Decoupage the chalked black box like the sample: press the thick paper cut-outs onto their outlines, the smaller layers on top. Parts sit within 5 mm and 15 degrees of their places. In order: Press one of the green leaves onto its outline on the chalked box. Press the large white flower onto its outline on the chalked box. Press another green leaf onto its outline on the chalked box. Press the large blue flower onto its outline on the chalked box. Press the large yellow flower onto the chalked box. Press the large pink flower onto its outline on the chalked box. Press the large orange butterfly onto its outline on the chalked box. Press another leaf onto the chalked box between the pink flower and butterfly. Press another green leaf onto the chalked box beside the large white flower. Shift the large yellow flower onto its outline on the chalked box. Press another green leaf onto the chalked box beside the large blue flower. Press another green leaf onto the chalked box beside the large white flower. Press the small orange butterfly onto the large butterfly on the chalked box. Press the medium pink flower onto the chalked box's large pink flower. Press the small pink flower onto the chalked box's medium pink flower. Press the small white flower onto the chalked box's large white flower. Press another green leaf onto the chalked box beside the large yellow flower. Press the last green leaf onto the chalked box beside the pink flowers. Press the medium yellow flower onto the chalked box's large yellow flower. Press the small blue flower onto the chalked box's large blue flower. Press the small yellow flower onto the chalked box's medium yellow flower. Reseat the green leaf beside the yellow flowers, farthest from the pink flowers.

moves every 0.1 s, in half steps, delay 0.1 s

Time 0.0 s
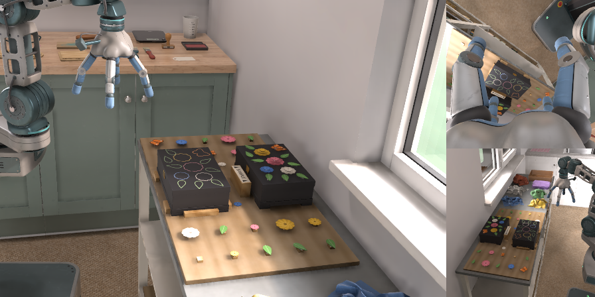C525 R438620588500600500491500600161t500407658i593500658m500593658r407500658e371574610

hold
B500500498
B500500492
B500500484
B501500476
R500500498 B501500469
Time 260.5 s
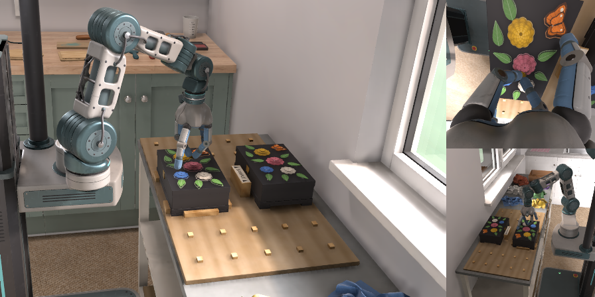C525 R489674619500600499594499465001t500492658i600500654m500511658r402500655e442578574

R476508561
R485508541502500500500e515500518
R491504522
R498504511
hold
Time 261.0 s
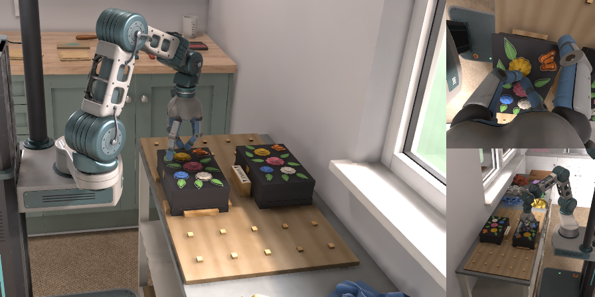C525 R483676633500600499593499465001t500492658i597500656m500511658r402500655e445579580

hold
R500500500
hold
R500502500
R498510498
R495520497
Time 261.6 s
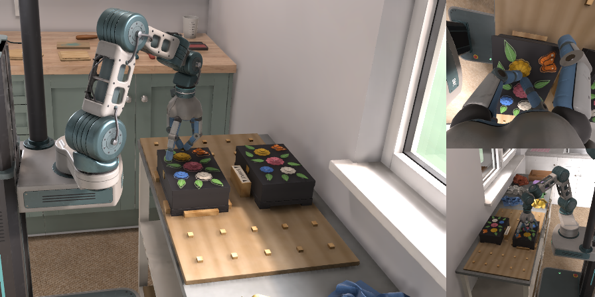C525 R482676634500600500594500465001t500492658i597500656m500511658r402500655e446579581

R496522499502500502500
R498518500
R500510500
hold
R500502500
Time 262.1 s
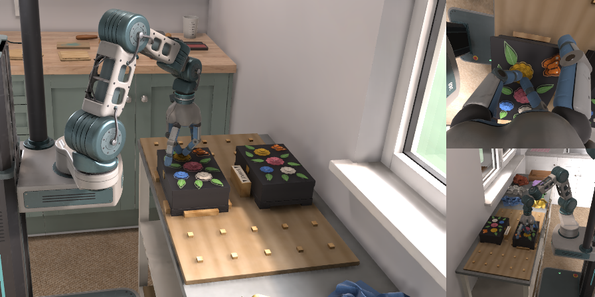C525 R482681634500600501593501465000t500492658i597500656m500511658r402500655e446580582

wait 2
Rt500506497m500491496
Rt500504498i503500499m500493497r497500499
Ri507500497m500495497r494500497
Rt500503498i508500496r492500496
Rt500501499i510500494m500497498r489500494
Rt500496499i514500491m500501499r484500490
Rt500493500i514500490m500504500r483500488
Rt500493501i513500490r486500489
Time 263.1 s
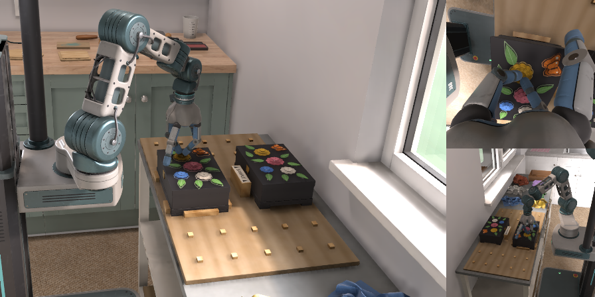C525 R482681634500600501593501464001t500491657i609500649m500511657r390500649e446580582

Ri510500492m500505501
Rt500495500m500508501
Rm500508502
Rm500507501
Rm500501500
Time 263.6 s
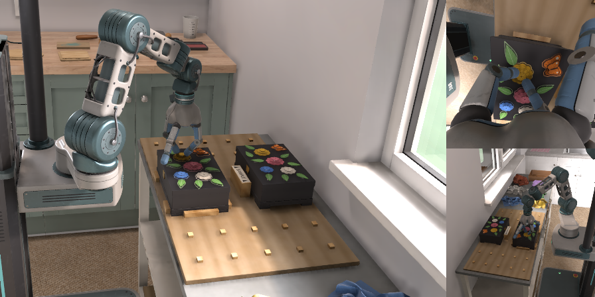C525 R482681634499600501594501465017t500482657i624500638m500518657r376500638e446580582

Rt500497500m500502499
Rm500501500
hold
R500496500
R496490501
R487488504500500502500
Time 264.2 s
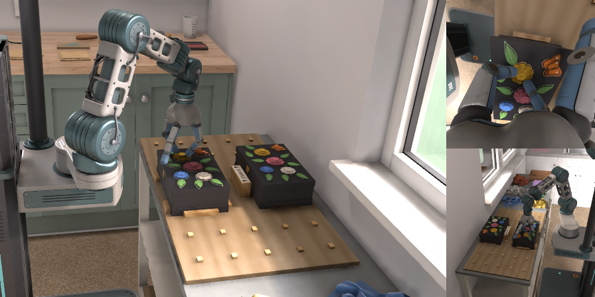C525 R482681634499600501593501465024t500479657i624500638m500522658r376500638e446580582

R479490508501500504500
R481498509501500504500
R485506507501500504500
R490512504
R496512501
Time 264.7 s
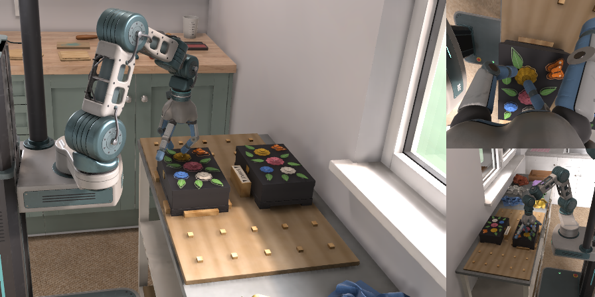C525 R477679635497600501593503464024t500479657i624500638m500522658r376500638e445579581

R500508500e509496503
R498508500
hold
hold
hold
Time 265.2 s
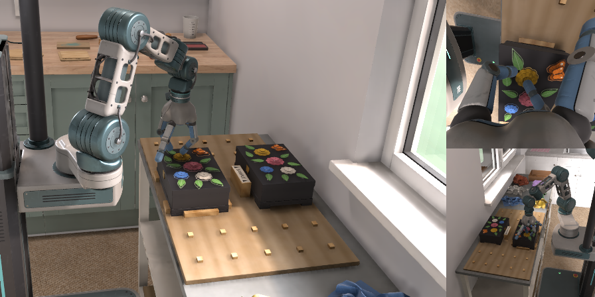C525 R477680635497600501593503464023t500479657i624500638m500521657r376500638e446579582

R498488500500500502500
R500466498t500493500m500508501
R505438493t500481500m500519500
R508422485t500471500m500530500
R509414480t500472500m500529500
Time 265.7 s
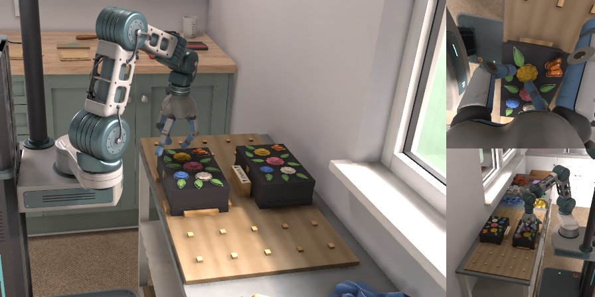C525 R477673635497600501593504464038t500471657i624500638m500528658r376500638e445578578

R509414478
R509416478
R509420480t500497500
R508436485
R505458491
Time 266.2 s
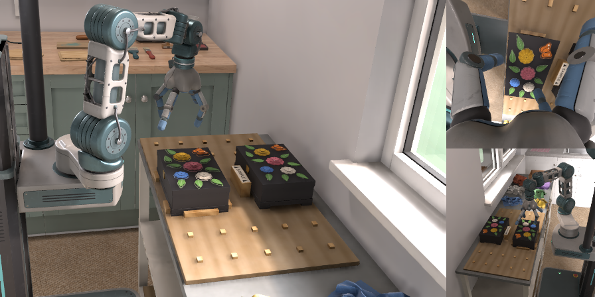C525 R479651629497600502593504464094t500444657i624500638m500556658r376500638e440575570

R501476496
R502488498
hold
hold
hold
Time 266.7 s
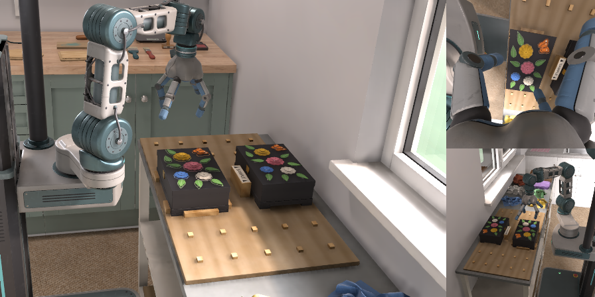C525 R480644628497600501593504464094t500443657i624500638m500557658r376500638e440575569

R497512507500488498500t500512500m500488500
R494524511500476498500
R492530513500468498500t500512500m500488500
R492532512500464498500t500512500m500487500
R490532514499460496500t500512500m500487500
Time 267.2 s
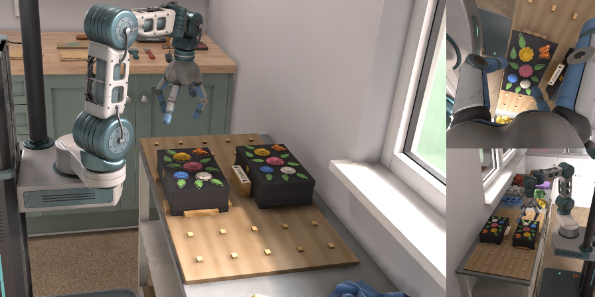C525 R479648630497600501598503479073t500455658i624500638m500546658r376500638e441575570

R490532514499456496500t500512500m500487500
R492530513497454496500t500512500m500487500
R492528513497454496500t500512500m500487500
R492528513497454496500t500507500m500493499e500502514
R492528513498454498500t500505498i498500501m500492497r501500501
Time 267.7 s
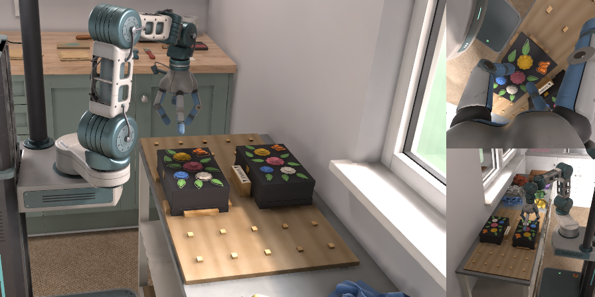C525 R477657633500600499598500519036t500473658i624500638m500528658r376500638e443575573

R490528514498454498500t500504500i500500499m500495500r499500500
R492530513498456498500t500504499i499500501m500494498r501500501
R490530516498456498500t500507497i497500503m500489495r506500505
R489530516498456498500t500501499i501500500m500498499r501500500
R489532516498460498500t500504498i497500503m500494497r503500502
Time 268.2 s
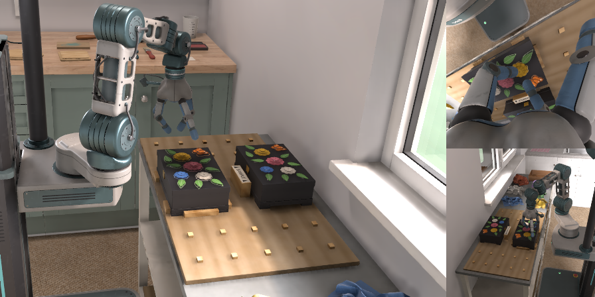C525 R475665637503600497581499558018t500481656i623500639m500518655r378500640e444576577

R490530516498464498500t500498501i502500498m500503502r497500497
R494526511498476498500t500503499i498500502m500496498r501500501
R495524507498488498500t500506497i496500504m500490495r503500503
R496520503500494500500t500508496i493500506m500488494r506500505
R498514502500496500500i493500505r507500505
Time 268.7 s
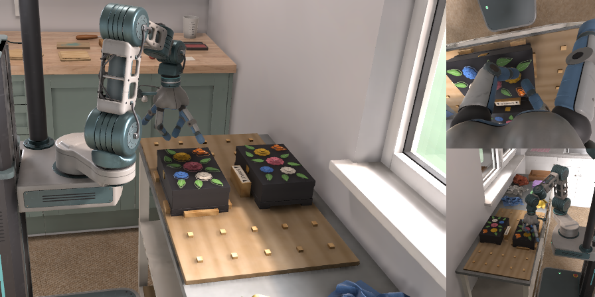C525 R473672640505600495563500578009t500485654i621500641m500512653r380500641e446576582

R502508502t500493504i505500495m500509505r495500496
R500506500i507500494m500514508
Rt500492505i508500493m500513507
R500500500r497500497
hold
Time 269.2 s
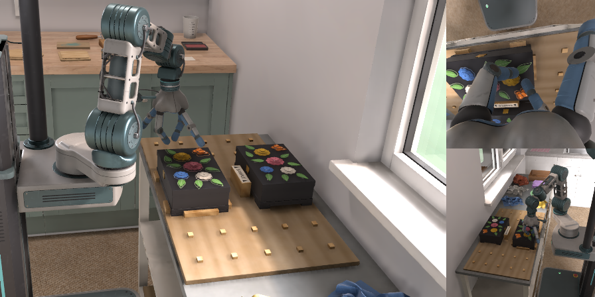C525 R472675641505600495561500579016t500481657i623500639m500517656r377500639e447577583

hold
R504524497505500507500
R507546495510500511500
R505544495508500509500
R502530498
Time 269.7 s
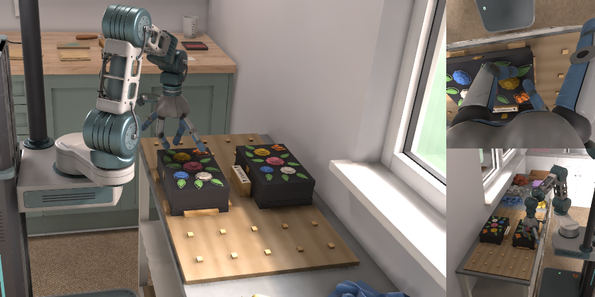C525 R473680640501600499561500579020t500480658i624500638m500519657r376500638e448577584

R500516500
hold
Rt500505500m500495500
hold
Rt500505500
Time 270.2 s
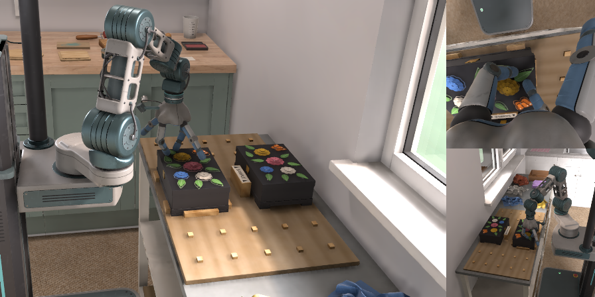C525 R473683640500600500561500579019t500481658i624500638m500519657r376500638e449578586

Rt500505500m500501500
Rt500502499m500498499
Rt500504498i497500503m500493497r503500503
Ri495500505m500490496r505500504
Rt500504498i493500506m500492497r507500505
Rt500504498i493500505m500493497r507500505
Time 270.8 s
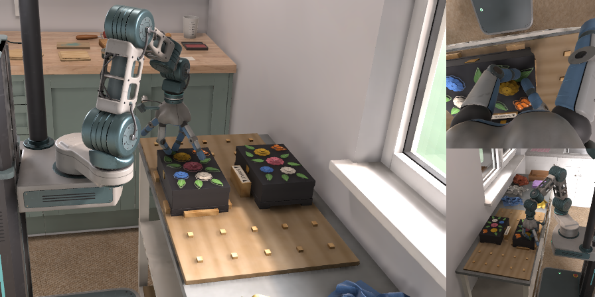C525 R473683640500600500561500579008t500487657i622500640m500513656r378500640e449578586

Rt500504498i493500505m500494497r507500505
Ri493500505
R500500498i493500505r506500504
R500488500i493500505r506500504
R500476500500498500500i493500505r506500504
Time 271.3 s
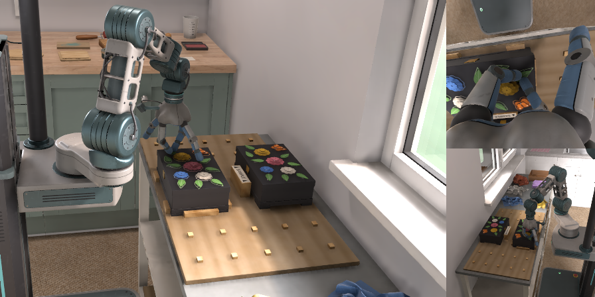C525 R473683640500600500561500579002t500490655i612500648m500510655r387500646e449578585

R498476502500490500500i493500504r505500503
R496484503500484500500i493500504r505500503
R498490502500488500500i496500502r505500503
R498492500i496500502r504500503
Ri496500502r504500503
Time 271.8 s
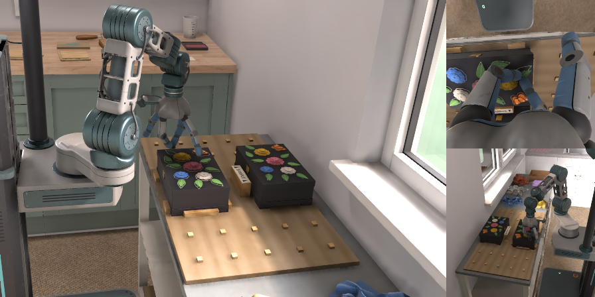C525 R473679641500600500554500584001t500489655i602500654m500510655r395500651e448577583

Rr505500503
R500500502i497500501r506500503
hold
R500502500
R500514502500502500500
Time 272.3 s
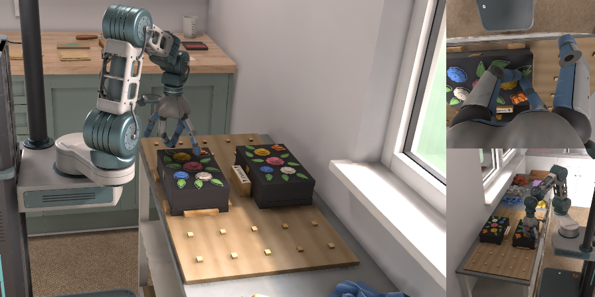C525 R473678641500600500554500584001t500489655i598500656m500510655r402500655e448577583

R500524502500504500500
R502526502
R500520500
R500512498
R500504500
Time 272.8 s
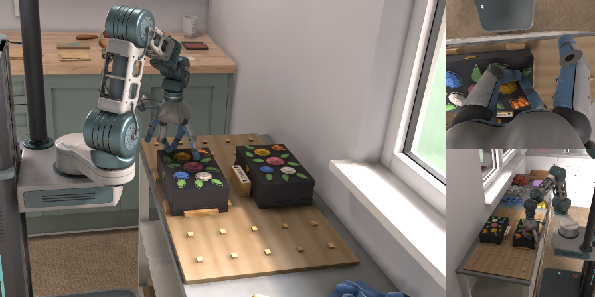C525 R473683641500600500556500583001t500489655i597500656m500510655r403500656e449578586

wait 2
Rt500501500m500497499
Rt500501500i503500499m500499500r497500499
Rt500499500i507500497m500501500r493500497
Rt500499500i508500496m500501500r492500496
Rt500498501i510500494m500502501r490500494
Rt500495502i514500491m500506502r486500491
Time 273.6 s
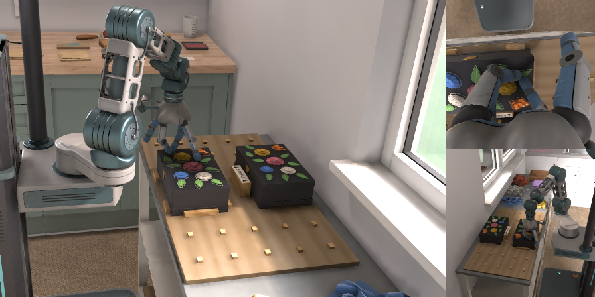C525 R473683641500600500556500583002t500489655i603500653m500510655r397500654e449578586

Rt500493502i516500488m500509503r483500488
Rt500492502i515500488m500510503r486500490
Rt500492502i510500492m500509503r490500492
Rt500490502i505500496m500507501
Rt500492502
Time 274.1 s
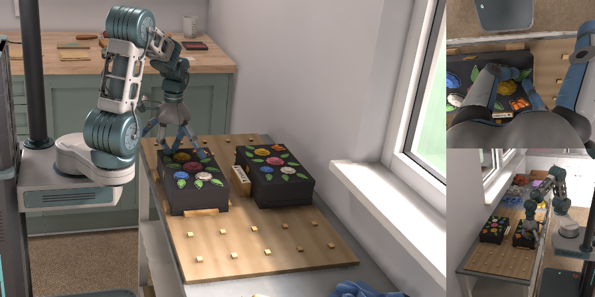C525 R473683641500600500556500583016t500483657i622500639m500517657r378500640e449578586

Rt500493502m500506501
Rt500494501
Rt500495501m500503500
R498494498
R497488496498500500500t500498500m500501500
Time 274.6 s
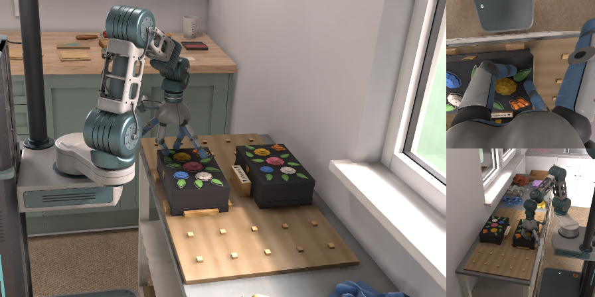C525 R473683641500600500556500583029t500475658i624500638m500523657r376500638e449578586

R490486489t500502499i498500501m500498499r501500501
R485490484496500501500t500503499i497500502m500497499
R483496483496500503500t500501500i500500501m500499500r501500500
R487504486496500503500i500500501r501500500e491504495
R494510491t500501500i499500501m500499500r501500501
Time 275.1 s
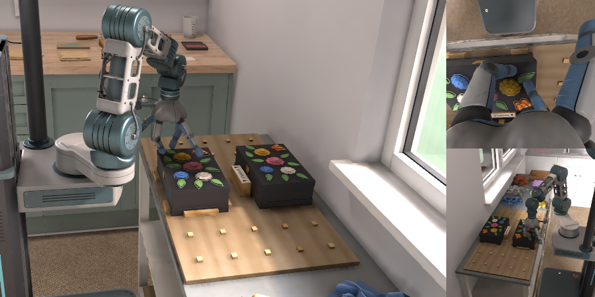C525 R470681638499600498556502583027t500476657i623500639m500522657r377500639e448577583

R497512496t500503500i501500499m500499500r498500499
R500510502t500501500i500500499r500500501
Ri499500500r501500501
Rt500500499i498500501m500501501
Ri500500501
Ri501500500m500501501
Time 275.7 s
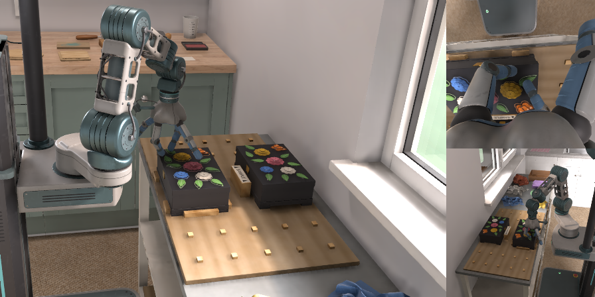C525 R470683637499600498556503583024t500477657i621500640m500520656r378500640e447578584

Ri500500501
R498502498t500501500i498500501m500499500
R498484498t500505499m500493498r501500501
R502462498t500506498i498500502m500491496r503500502
R511436492t500495500i501500500m500503500r501500501
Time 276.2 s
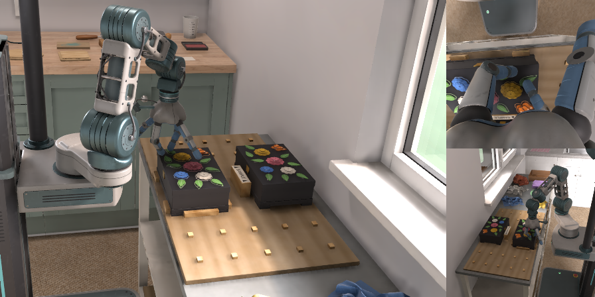C525 R469681637499600497556503583021t500479656i620500641m500519656r378500640e447577583

R522418486t500475503i502500498m500526504r499500499
R529406481t500466503i504500497m500541504r496500497
R533402478t500470501m500536502r497500497
R531408479
R526418484
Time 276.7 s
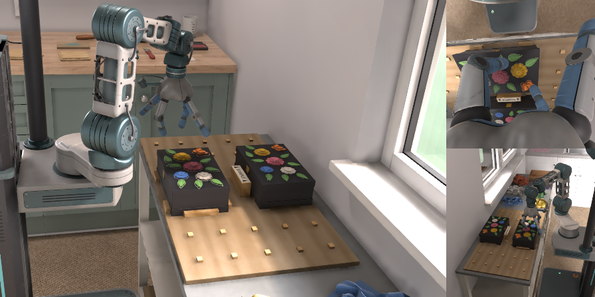C525 R475660633498600498556503583078t500451658i623500639m500547658r377500639e444575573

R518438489
R513458492
R508476497
R504486499
hold
